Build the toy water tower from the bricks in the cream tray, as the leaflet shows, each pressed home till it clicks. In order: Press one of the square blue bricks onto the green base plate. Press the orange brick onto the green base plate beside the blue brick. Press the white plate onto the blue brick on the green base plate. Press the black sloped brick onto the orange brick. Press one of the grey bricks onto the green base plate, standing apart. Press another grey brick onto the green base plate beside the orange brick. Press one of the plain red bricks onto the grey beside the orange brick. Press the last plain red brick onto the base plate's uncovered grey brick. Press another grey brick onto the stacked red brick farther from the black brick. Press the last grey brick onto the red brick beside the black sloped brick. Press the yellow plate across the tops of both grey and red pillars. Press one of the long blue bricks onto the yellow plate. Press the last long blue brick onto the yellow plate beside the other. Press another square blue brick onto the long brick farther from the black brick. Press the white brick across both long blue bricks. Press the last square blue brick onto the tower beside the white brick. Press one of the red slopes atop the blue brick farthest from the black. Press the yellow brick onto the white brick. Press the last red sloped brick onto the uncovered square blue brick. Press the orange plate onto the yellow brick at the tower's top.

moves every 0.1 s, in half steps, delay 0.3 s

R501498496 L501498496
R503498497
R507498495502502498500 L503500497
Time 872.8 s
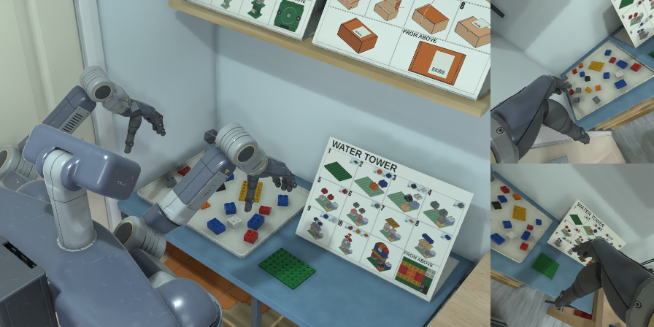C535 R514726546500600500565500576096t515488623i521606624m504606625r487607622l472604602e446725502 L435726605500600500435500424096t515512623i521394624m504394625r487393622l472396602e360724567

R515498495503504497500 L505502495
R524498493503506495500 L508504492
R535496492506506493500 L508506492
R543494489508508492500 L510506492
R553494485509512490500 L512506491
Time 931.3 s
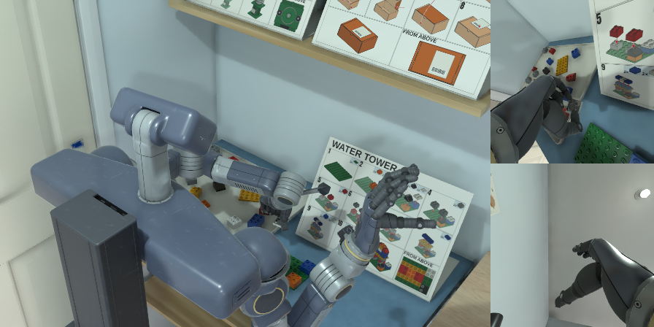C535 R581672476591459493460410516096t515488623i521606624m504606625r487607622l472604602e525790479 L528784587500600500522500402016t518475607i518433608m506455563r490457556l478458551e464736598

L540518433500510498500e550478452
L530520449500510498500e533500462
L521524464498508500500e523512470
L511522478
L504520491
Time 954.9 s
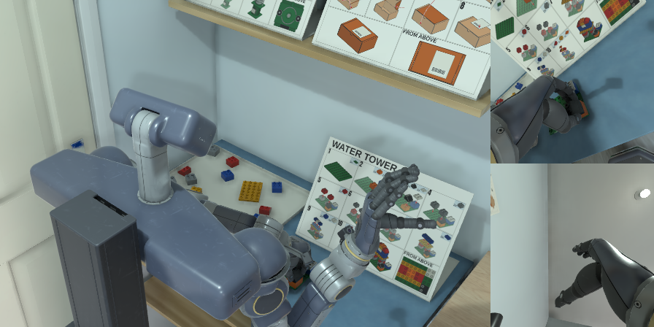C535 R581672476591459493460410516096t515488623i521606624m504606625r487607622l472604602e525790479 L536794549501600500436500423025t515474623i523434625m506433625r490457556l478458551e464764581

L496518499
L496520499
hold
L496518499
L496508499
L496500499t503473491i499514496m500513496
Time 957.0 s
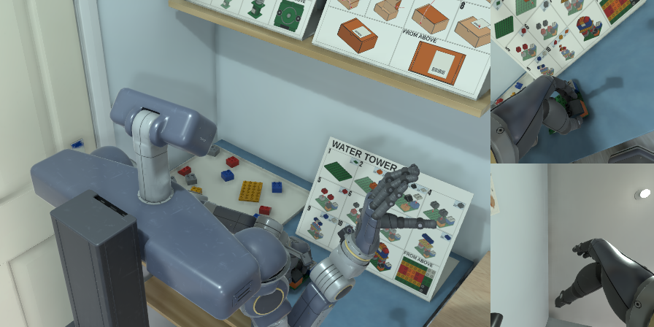C535 R581672476591459493460410516096t515488623i521606624m504606625r487607622l472604602e525790479 L536794549500600500436500423037t515480624i523427625m506427625r490461563l478461557e464765581

L494448507500498500500r500499501e516474512
L490434518500496500500r500499501e513472513
L476434544500492500500e495478523
L460442569500488500500e472484535
L450456583500484500500e456488539
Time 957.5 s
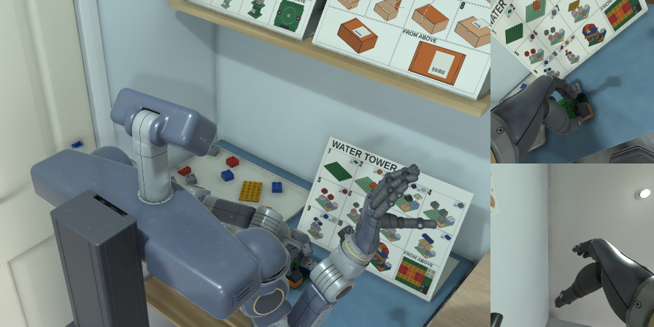C535 R581672476591459493460410516096t515488623i521606624m504606625r487607622l472604602e525790479 L535785551500600500437500422040t515481624i524425625m506426625r490460565l478461559e466761582

L445468588500480500500e446478547
L441478587500476500500e437470553
L439484587500476500500e432470548
L437488586502476502500e424470544
L435492586502476502500e418458543
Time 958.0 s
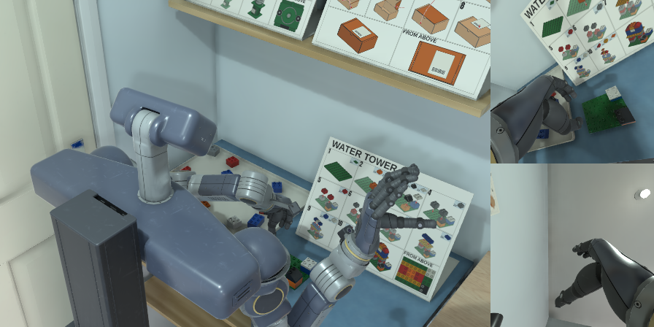C535 R581672476591459493460410516096t515488623i521606624m504606625r487607622l472604602e525790479 L523772571501600500449500414041t515481624i524425625m506425625r490460566l478461559e458756592

L434496583500476500500e408444543
L432498583500476500500e404438536
L430500583500476500500e402434525
L428504580500476500500e405448511
L427506578500476500500e413476497
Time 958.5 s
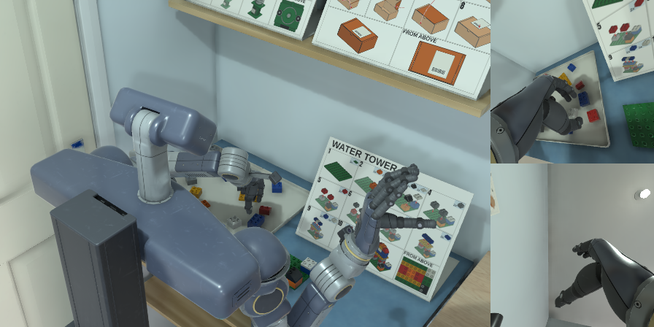C535 R581672476591458493460410516096t515488623i521606624m504606625r487607622l472604602e525790479 L506770595500600500470500405041t515481624i524425625m506425625r490460566l478461559e435745605

L427506578500476500500
L425508575502476502500
L426512573502476500500e433506479
L424514573500476500500e438506476
L420516570500476500500e440504474
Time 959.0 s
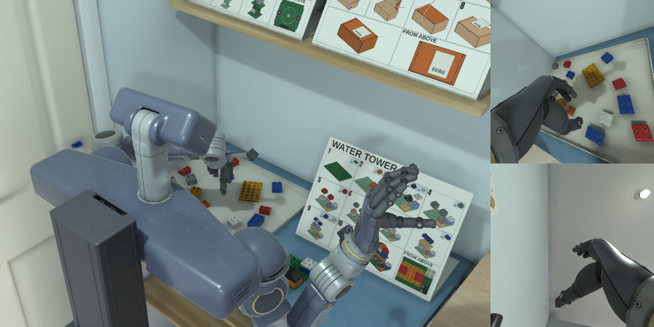C535 R581671476591458493460410516096t515488623i521606624m504606625r487607622l472604602e525790479 L486772618500600499493499400041t515481624i524425625m506425625r490460566l478461559e410735606

L421518568502476500500e449506474
L419520566502476500500e455508473
L420524564500476500500e461512473
L421528560500476500500
L424534554502478500500
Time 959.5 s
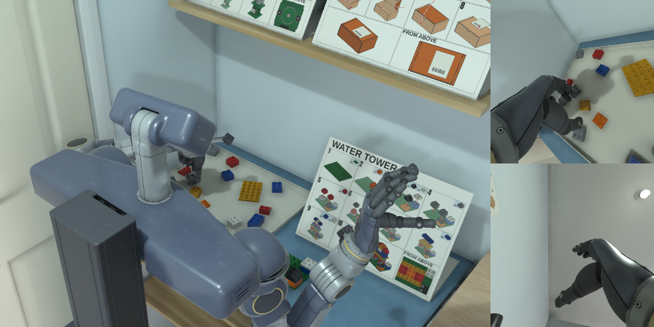C535 R581671476591458493460410516096t515488623i521606624m504606625r487607622l472604602e525790479 L464777638500600500516500401041t515481624i524425625m506425625r490460566l478461559e393737599

L432538546502478500500
L450534530502480500500
L470530516502486500500
L486520507502490500500
L495512503500494500500
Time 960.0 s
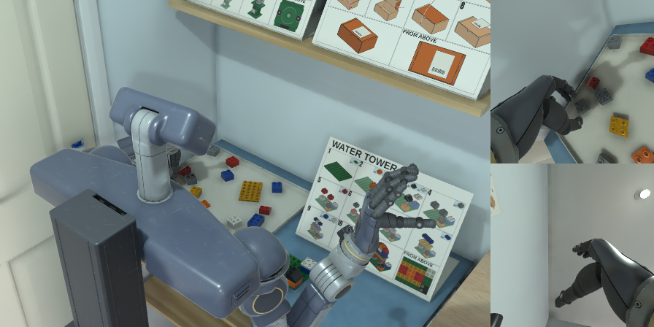C535 R581672476591458493460410516096t515488623i521606624m504606625r487607622l472604602e525790479 L444786653500600499537499407041t515481624i524425625m506425625r490460566l478461559e384742592

hold
L500500498
hold
hold
L502502500500504500500
L505506503500508500500
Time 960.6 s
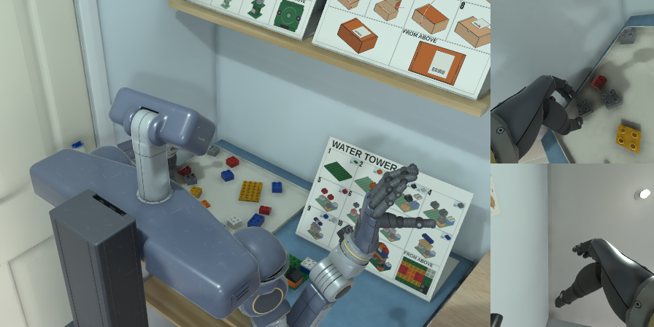C535 R581672476591458493460410516096t515488623i521606624m504606625r487607622l472604602e525790479 L441790655500600500543500410041t515481624i524425625m506425625r490460566l478461559e384745591

L507508506500508500500
L507508506500508500500
L504512501
L500518498
L500520498
